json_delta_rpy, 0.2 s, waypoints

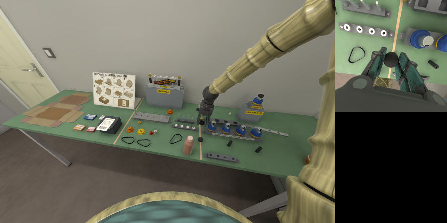R 667 -271 1017, 0 0 -100, -38 -93 0, 34. Base. Camera 135 -5 1575, 76 -4 -65, -5 -100 0

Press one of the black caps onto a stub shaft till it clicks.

{"arm": {"position": {"x": 15.7, "y": -52.8, "z": -1.0}, "rotation": {"roll": -0.2, "pitch": -0.2, "yaw": -1.6}, "grip": 0.00}, "base": {"forward": 0.1, "left": 0.0, "turn_left": 0.0}}
